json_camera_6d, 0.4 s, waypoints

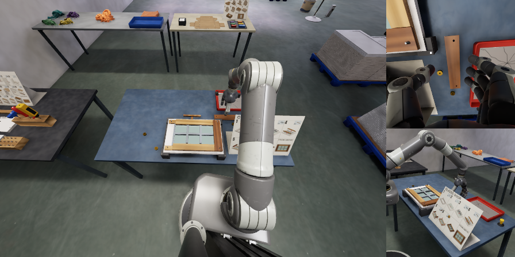R 252 -155 984, 0 55 84, 16 -83 54, 74, tips 0 -50 175, 30 48 178, 0 48 178, -30 48 178. Base. Head 11 57. Camera 1680, 0 -54 -84
{"arm": {"position": [0.252, -0.155, 0.984], "rotation": [-0.988, -0.132, 0.082, 0.156, -0.827, 0.540], "gripper": 0.074, "thumb": [0.000, -0.050, 0.175], "index": [0.030, 0.048, 0.178], "middle": [0.000, 0.048, 0.178], "ring": [-0.030, 0.048, 0.178]}, "base": [0.000, 0.000, 0.000], "head": [0.194, 0.996]}

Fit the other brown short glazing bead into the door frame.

{"arm": {"position": [0.271, -0.136, 1.032], "rotation": [-1.000, -0.017, 0.007, 0.018, -0.838, 0.545], "gripper": 0.075, "thumb": [0.000, -0.050, 0.175], "index": [0.030, 0.049, 0.178], "middle": [0.000, 0.048, 0.178], "ring": [-0.030, 0.048, 0.178]}, "base": [0.000, 0.000, 0.000], "head": [0.193, 0.996]}
